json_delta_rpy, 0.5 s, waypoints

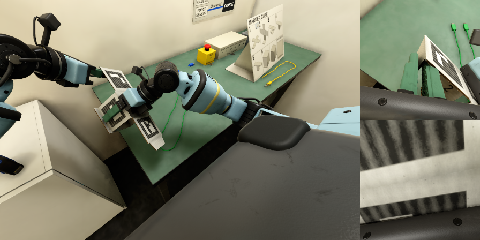R 564 -82 879, 36 72 -60, 37 -70 -61, 92. L 645 -100 989, 37 -69 -62, -91 -41 -8, 8. Base. Camera 197 -48 1231, 50 -39 -77, -62 -78 0

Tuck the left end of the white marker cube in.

{"right": {"position": {"x": 0.3, "y": 0.1, "z": -0.2}, "rotation": {"roll": -0.1, "pitch": 0.3, "yaw": -0.1}, "grip": 0.77}, "left": {"position": {"x": -0.3, "y": 15.9, "z": 15.3}, "rotation": {"roll": 5.7, "pitch": -8.8, "yaw": -9.1}, "grip": 0.12}, "base": {"forward": -0.1, "left": 0.0, "turn_left": 0.0}}
